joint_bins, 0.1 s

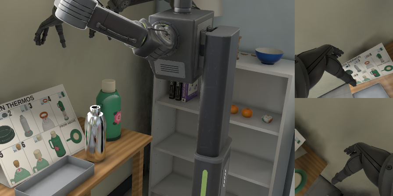R joints 125 53 -115 122 74 -69 73, 507 -177 454, -1 0 -100, 100 0 -1, 81, tips 13 -10 103, 18 89 104, 3 90 105, -11 90 102, -24 88 86. L joints 138 58 -120 124 83 -69 66, 485 212 498, -1 0 -100, -100 0 1, 81, tips 13 10 103, 18 -89 104, 3 -90 105, -11 -90 102, -24 -88 86. Torso joints 852. Base. Camera -391 1390 828, 36 -87 -35, -92 -40 4

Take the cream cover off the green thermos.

127 127 128 126 128 128 128 255 128 128 128 128 128 128 128 128 128 128 128 128 128 128 128 127 128 128 127 128 129 127 255 128 128 128 128 128 128 128 128 128 128 128 128 128 128 128 128 128 128 128
